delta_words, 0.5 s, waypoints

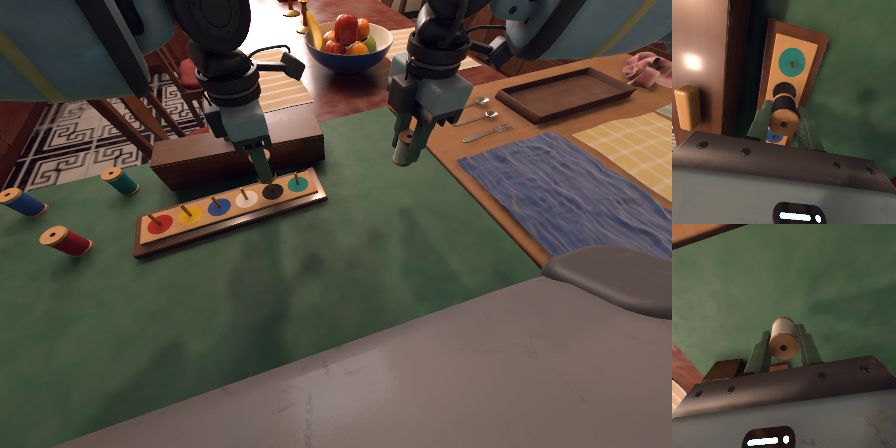R 119 251 316, 0 100 0, 37 0 -93, 33. L -127 270 292, 0 100 0, 37 0 -93, 32. Base. Camera 1138, 0 84 54, 100 0 0

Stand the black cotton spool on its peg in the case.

R right 0 close 10 L down 11 near 1 tipaway 0 close 32 B500500500
